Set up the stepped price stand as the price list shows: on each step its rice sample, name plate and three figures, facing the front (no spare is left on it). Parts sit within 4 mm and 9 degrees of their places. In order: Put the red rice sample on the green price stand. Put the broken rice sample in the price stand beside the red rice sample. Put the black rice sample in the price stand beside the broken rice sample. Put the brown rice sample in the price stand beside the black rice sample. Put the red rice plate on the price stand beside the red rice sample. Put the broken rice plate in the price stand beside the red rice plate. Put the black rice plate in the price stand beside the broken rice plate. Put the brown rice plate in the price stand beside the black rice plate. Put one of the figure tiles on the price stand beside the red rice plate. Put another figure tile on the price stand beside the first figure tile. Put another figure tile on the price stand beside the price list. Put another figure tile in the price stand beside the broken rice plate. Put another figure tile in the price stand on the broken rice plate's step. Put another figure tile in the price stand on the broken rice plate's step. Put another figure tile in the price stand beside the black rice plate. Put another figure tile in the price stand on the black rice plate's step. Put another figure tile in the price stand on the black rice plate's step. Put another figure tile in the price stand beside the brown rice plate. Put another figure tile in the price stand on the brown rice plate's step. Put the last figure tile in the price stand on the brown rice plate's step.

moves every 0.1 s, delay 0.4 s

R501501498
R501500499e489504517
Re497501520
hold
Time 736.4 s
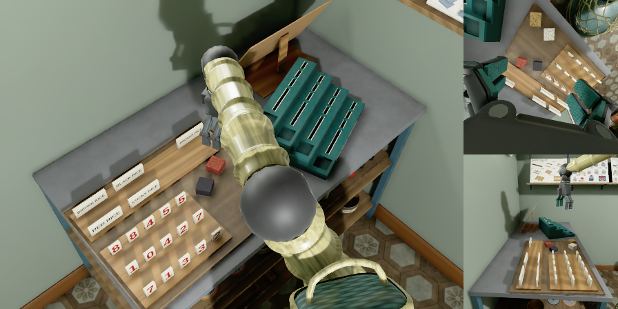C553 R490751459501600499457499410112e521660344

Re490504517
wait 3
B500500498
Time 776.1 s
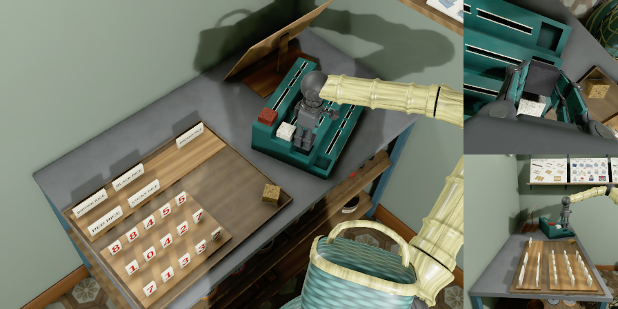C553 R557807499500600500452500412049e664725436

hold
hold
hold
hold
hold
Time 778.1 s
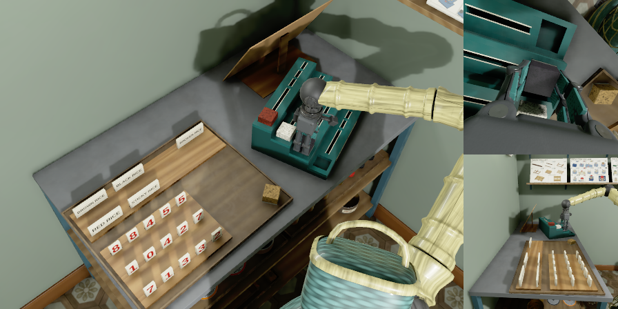C553 R557813499500600500451500413049e663727437

R501502499
hold
hold
R501501498500501500513
hold
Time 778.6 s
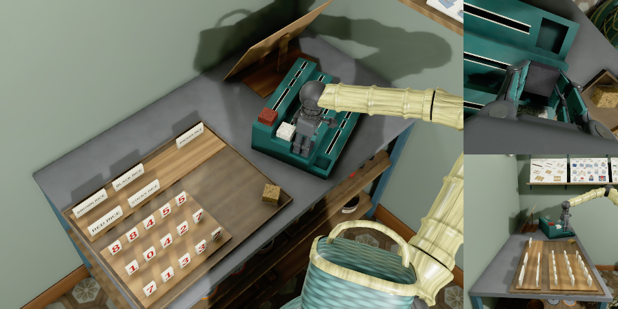C553 R557815499500600500451500413049e663727438

R501500499
hold
hold
hold
R501493498
R501486498e482495510
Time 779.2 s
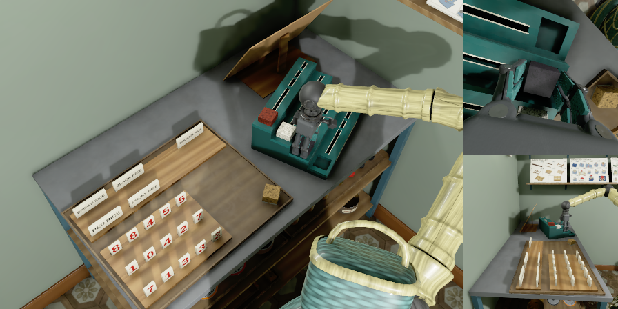C553 R557815499500600500450500413062e663727438

R500476497e482492508
R497470494e481488507
R492470486500498499500
R486475479500496499500
R481485471500495500500
R478493467500493500500e472487511
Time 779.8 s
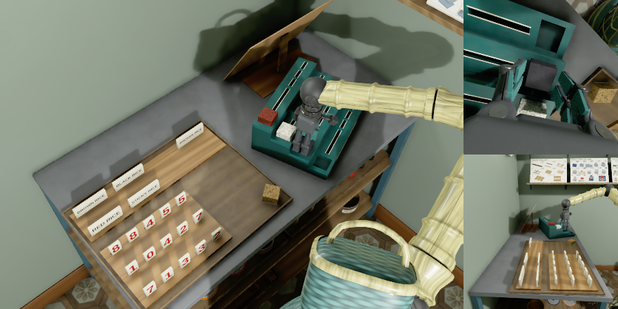C553 R557808498500600500450500413062e664725436

R479501468500493500500e471491514
R481507472499494500504
R482512474499494500500
R483516474499494501500
R484517476500495501500
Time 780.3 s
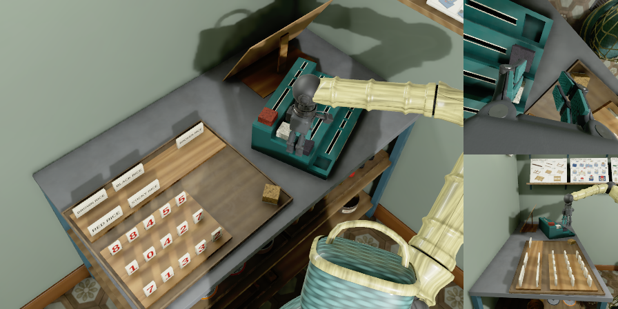C553 R547799485501600501459501409062e660718435

R486516478500496501500e471499517
R487515479500496500500e471500518
R488514481499496500500
R489512483499496501500
R490510485500497501500
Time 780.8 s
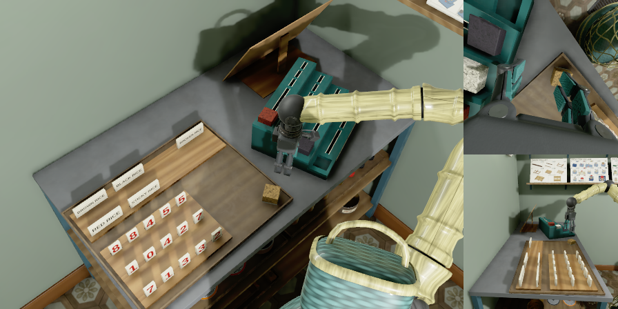C553 R537806472501600501468501405066e652715438

R492509486500498500500
R493508488500498500500
R495507491
R497507493
R498506495
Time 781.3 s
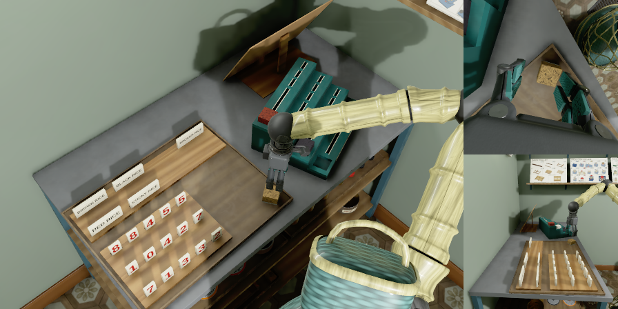C553 R531813463500600500475500403066e646713441

R500505497
hold
hold
hold
hold
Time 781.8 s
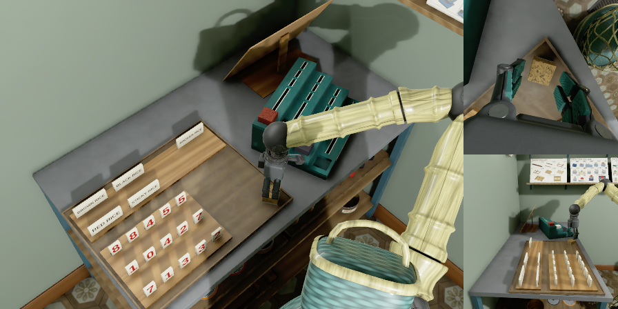C553 R528817460501600500476500403066e643713442

R500500499
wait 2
R500505499e485507512
R500510499500501500500e483509514
R500516499
R500519499
R500517499
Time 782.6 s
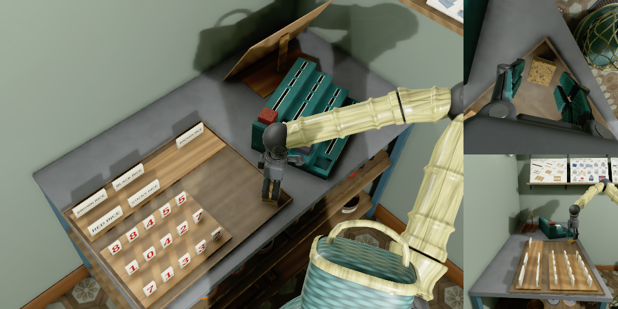C553 R528817460500600500476500403066e643713442

R500512499
R501506499
R501502499
hold
R501500499500501500460
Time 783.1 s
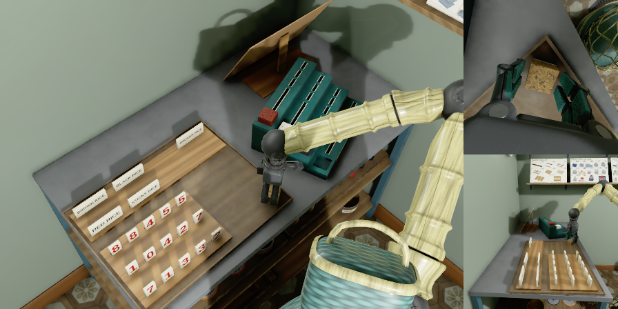C553 R528825460500600500475500403066e640715445

R501500499500501500460
R500500498500500500460
R500501498500500500460
R500500499500500500490
R501500499500500500490
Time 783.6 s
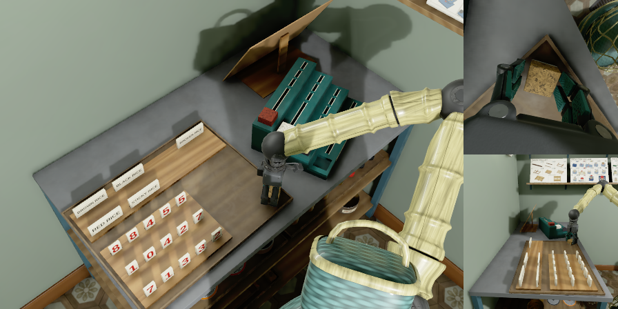C553 R528826460500600500475500403054e640716445

R501500499500500500490
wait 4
R501494499
R502487500e492503505
R506480503e499503502
R513475508500501500500e505503499
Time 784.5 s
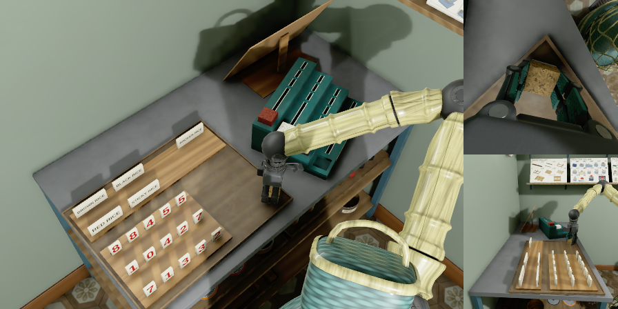C553 R528826460500600500475500403049e640716445

R523475515500503500500e514506497
R532478521500505500500e519510496
R538479525500507500500e521511494
R540479527500508499500e519511494
R541479526501507499500e516511495
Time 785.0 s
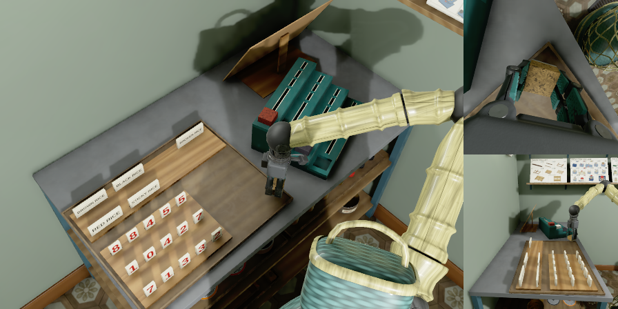C553 R534816464500600500473500404049e650717440

R541481527501507499500e514511496
R541486527500508499500e510510498
R539494525500508499500e505510501
R534505521500506498500e500509505
R528514517501505498500
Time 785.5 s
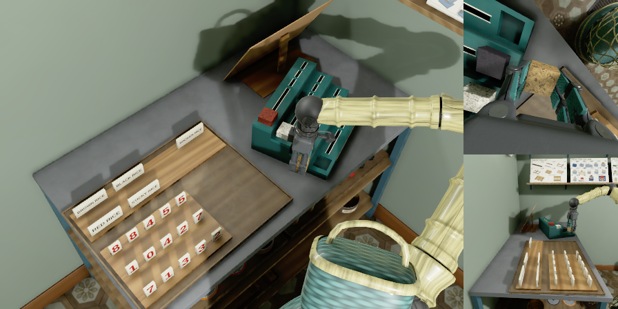C553 R555804478499600500461500408049e670726432

R520521512501503499500
R513523507
R507522502
R503518500
R502512498
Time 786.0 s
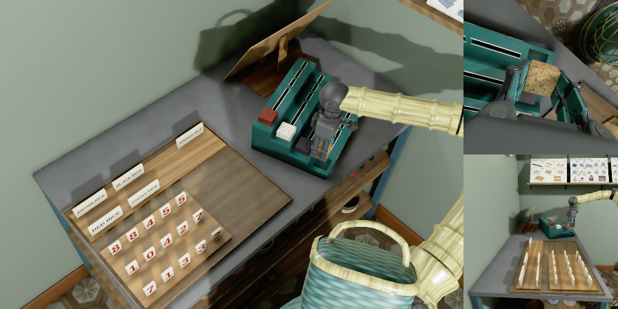C553 R571808490500600500452500413049e680737428

R502508498
hold
hold
R501499498
hold
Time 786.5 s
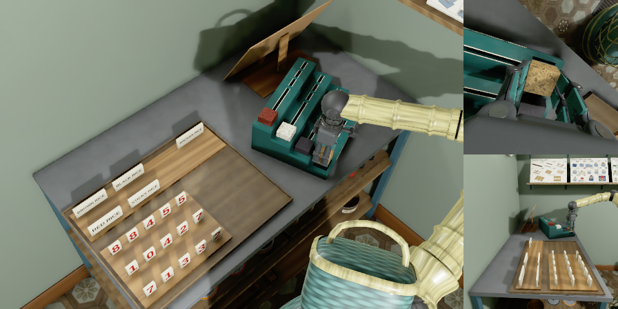C553 R572817491500600500452500413049e681740429

hold
hold
R502499499
R503499499
hold
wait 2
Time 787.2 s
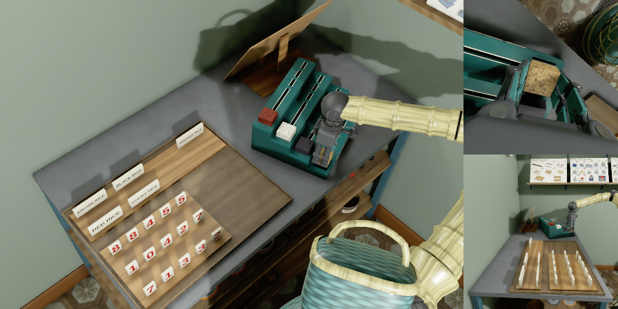C553 R572818491500600500452500413049e680740429

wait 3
R501502498
R501504497
R501505497e481491514
R502504498e482492514
R502504498
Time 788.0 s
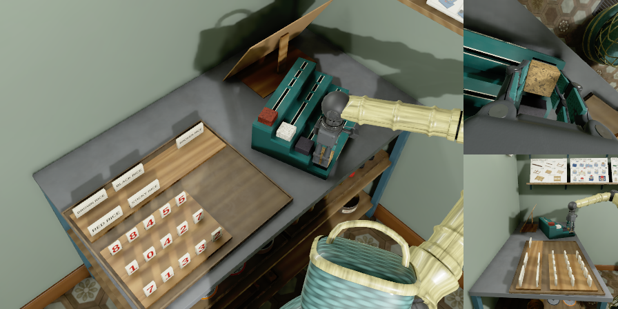C553 R572818491500600500452500413049e681740429

R501503498
R501503498
R502504499
R502505499
R502506498
